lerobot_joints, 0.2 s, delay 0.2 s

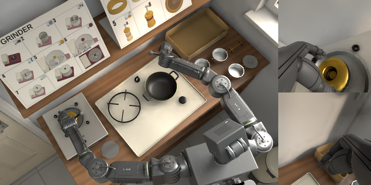R joints 94 -8 -95 41 48 -72 104, 731 39 272, 36 18 -92, 74 -65 17, 0, tips 8 45 99, 16 34 102, 5 37 56, -8 34 50, -17 34 45. L joints 61 78 -72 64 81 -41 31, 530 633 129, 12 -15 -98, -78 -62 0, 79, tips 11 5 104, 20 -86 105, 6 -87 105, -8 -36 47, -18 -35 43. Torso joints 785. Base. Camera -36 372 1629, 37 -10 -92, -28 -96 -1
{"right_j1.pos": 94.1, "right_j2.pos": -7.7, "right_j3.pos": -95.1, "right_j4.pos": 41.0, "right_j5.pos": 48.1, "right_j6.pos": -71.8, "right_j7.pos": 103.8, "right_grip.pos": 0, "right_thumb_x.pos": 8.3, "right_thumb_y.pos": 44.5, "right_thumb_z.pos": 99.5, "right_index_x.pos": 16.0, "right_index_y.pos": 33.7, "right_index_z.pos": 102.2, "right_middle_x.pos": 5.2, "right_middle_y.pos": 37.3, "right_middle_z.pos": 56.2, "right_ring_x.pos": -8.2, "right_ring_y.pos": 34.3, "right_ring_z.pos": 50.0, "right_little_x.pos": -17.5, "right_little_y.pos": 33.8, "right_little_z.pos": 45.2, "left_j1.pos": 61.5, "left_j2.pos": 78.2, "left_j3.pos": -71.9, "left_j4.pos": 63.9, "left_j5.pos": 81.0, "left_j6.pos": -40.5, "left_j7.pos": 31.4, "left_grip.pos": 98, "left_thumb_x.pos": 11.4, "left_thumb_y.pos": 5.1, "left_thumb_z.pos": 104.0, "left_index_x.pos": 20.4, "left_index_y.pos": -86.1, "left_index_z.pos": 105.0, "left_middle_x.pos": 5.6, "left_middle_y.pos": -87.2, "left_middle_z.pos": 105.2, "left_ring_x.pos": -8.2, "left_ring_y.pos": -35.8, "left_ring_z.pos": 47.1, "left_little_x.pos": -18.1, "left_little_y.pos": -34.9, "left_little_z.pos": 42.6, "t1.pos": 785.3, "forward.pos": 0.0, "left.pos": 0.0, "turn_left.pos": 0.0}

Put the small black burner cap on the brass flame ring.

{"right_j1.pos": 94.1, "right_j2.pos": -7.8, "right_j3.pos": -95.1, "right_j4.pos": 40.8, "right_j5.pos": 48.1, "right_j6.pos": -71.8, "right_j7.pos": 103.8, "right_grip.pos": 0, "right_thumb_x.pos": 15.4, "right_thumb_y.pos": 49.3, "right_thumb_z.pos": 97.7, "right_index_x.pos": 15.9, "right_index_y.pos": 35.3, "right_index_z.pos": 102.5, "right_middle_x.pos": 5.0, "right_middle_y.pos": 37.1, "right_middle_z.pos": 56.6, "right_ring_x.pos": -8.3, "right_ring_y.pos": 34.2, "right_ring_z.pos": 49.9, "right_little_x.pos": -17.6, "right_little_y.pos": 33.8, "right_little_z.pos": 45.7, "left_j1.pos": 64.2, "left_j2.pos": 80.0, "left_j3.pos": -69.8, "left_j4.pos": 65.5, "left_j5.pos": 80.6, "left_j6.pos": -45.4, "left_j7.pos": 30.4, "left_grip.pos": 100, "left_thumb_x.pos": 12.5, "left_thumb_y.pos": 10.8, "left_thumb_z.pos": 103.1, "left_index_x.pos": 20.4, "left_index_y.pos": -89.7, "left_index_z.pos": 104.1, "left_middle_x.pos": 5.6, "left_middle_y.pos": -88.9, "left_middle_z.pos": 105.2, "left_ring_x.pos": -8.2, "left_ring_y.pos": -33.8, "left_ring_z.pos": 53.5, "left_little_x.pos": -18.2, "left_little_y.pos": -33.3, "left_little_z.pos": 47.9, "t1.pos": 785.2, "forward.pos": 0.0, "left.pos": 0.0, "turn_left.pos": 0.0}
